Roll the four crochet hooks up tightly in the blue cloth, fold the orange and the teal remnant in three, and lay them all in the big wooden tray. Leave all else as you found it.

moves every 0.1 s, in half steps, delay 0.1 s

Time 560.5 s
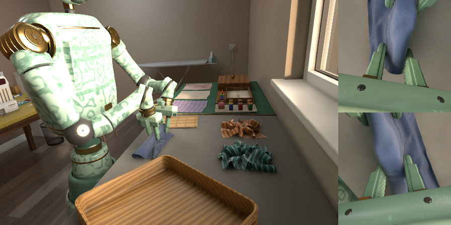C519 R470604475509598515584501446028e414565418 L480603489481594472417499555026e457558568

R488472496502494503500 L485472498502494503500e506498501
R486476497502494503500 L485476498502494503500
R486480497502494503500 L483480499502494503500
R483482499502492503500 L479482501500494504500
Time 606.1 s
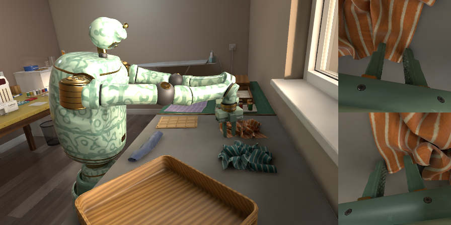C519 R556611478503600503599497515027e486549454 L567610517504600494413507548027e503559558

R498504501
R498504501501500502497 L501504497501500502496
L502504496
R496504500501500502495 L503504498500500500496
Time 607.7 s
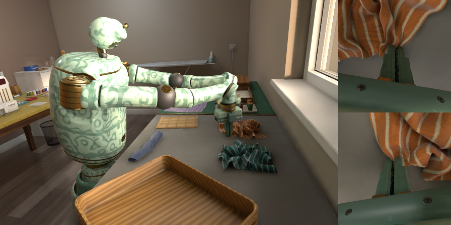C519 R555611478503600503599497515002e486551450 L568610516504600494413506548002e503557555

L500506500
hold
hold
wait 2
R497492499502504499500 L497494502500498500500
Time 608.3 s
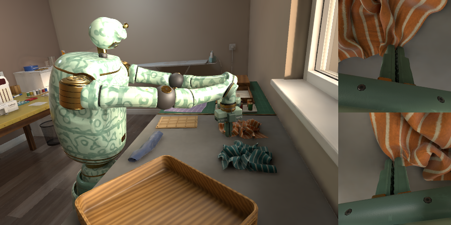C519 R555611478503600504599497515002e486551450 L569610516504600494413506548002e503557555

R496478500502510496500 L493480504498496501500
R492458498503516493500 L490460506496494500500
R487444499505518492500 L486446509496494498500
R486438497503516493500 L483442511496492498500
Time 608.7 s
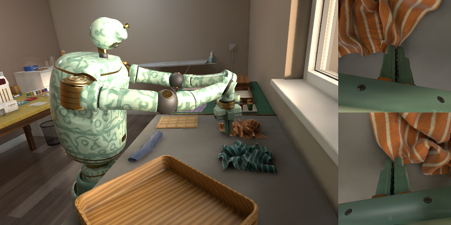C519 R554606478506600505600494508002e487554442 L568606517504600493411507546002e504557559

R487440494502516496500 L482442509495490496500
R487442494502516496500 L482440509495490496500
R487440494501516494500 L482440509495492496500
R487440494500512493500 L481440507497492495500
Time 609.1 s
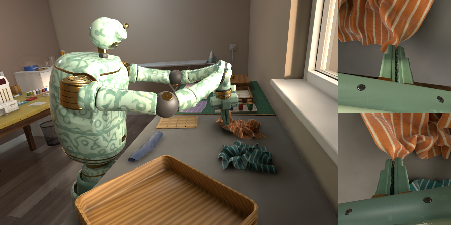C519 R552593476511599506599489495002e487553433 L564593519508599490409512540002e503554568

R488442496501508494500 L482440505497490495500
R490442495500504496500 L481440503498488497500
R491440496498502494500 L481440503500490496500
R489440498500502493500 L481440503498490494500
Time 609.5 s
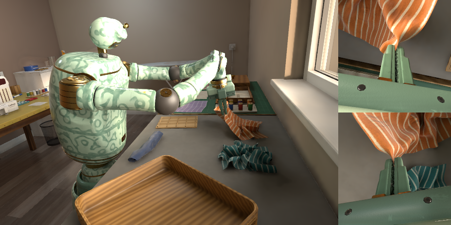C519 R549581475516599505598484489002e487548428 L560580520513598488407516532002e503549574

R489440498500502493500 L482440505498490494500
R489440498498500494500 L483440503498488494500
R489440498500500496500 L483442503498488494500
R488440496500502496500 L481440503497490495500
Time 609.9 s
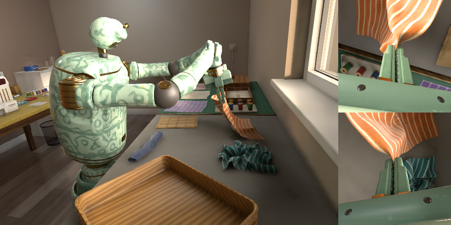C519 R547568475522598504597479488002e488541425 L556568521519598489405521525002e503541578

R486440497498502494500 L481440503497492495500
R487440499500500493500 L481440503498492494500
R487442499500498493500 L481440503498494494500
R486442497498498494500 L479440501498494494500
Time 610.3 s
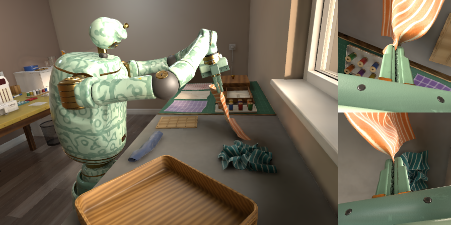C519 R545555474526597504596475488002e487533423 L553555522524596488405526518002e502533581

R485440498498500494500 L479442501501494494500
R483438499500500493500 L479440501501494494500
R485442498500498493500 L479440501498496494500
R487448499 L482448502498496494500
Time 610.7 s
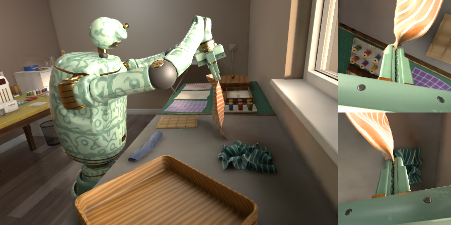C519 R542542474531595503595470489002e486524421 L548542522528595489406530514002e500524583

R488456500500500496500 L485456502500496496500
R491466501 L488466500
R492476498500500496500 L492476498499498498500
L494488499499498498500
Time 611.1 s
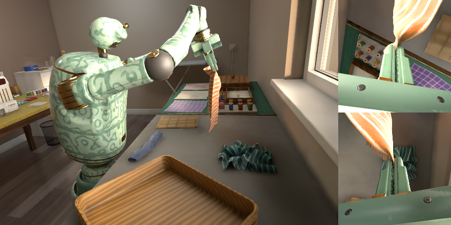C519 R540533474534594503594467489002e484517421 L545533522532594490406533511002e498517584

R498496501500500500500
hold
R498498501
hold
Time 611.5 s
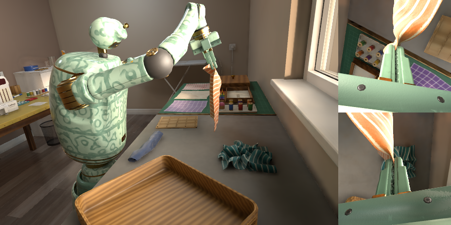C519 R539531474534594503594466489002e484516420 L545531522532594489406534511002e498516584

hold
hold
hold
hold
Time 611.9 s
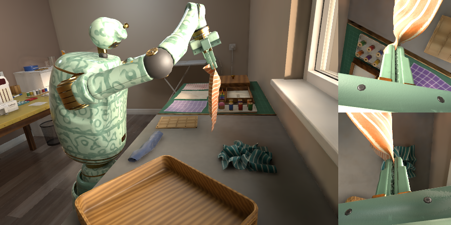C519 R539531474534594503594466489002e484516420 L545531522532594489406534511002e498516584

hold
hold
hold
hold
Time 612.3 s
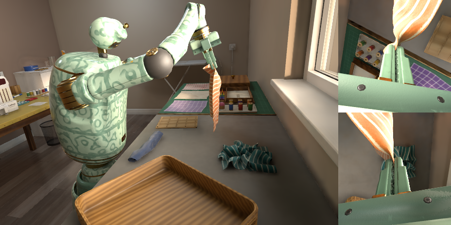C519 R539531474534594503594466489002e484516420 L545531522532594489406534511002e498516584

hold
hold
hold
hold
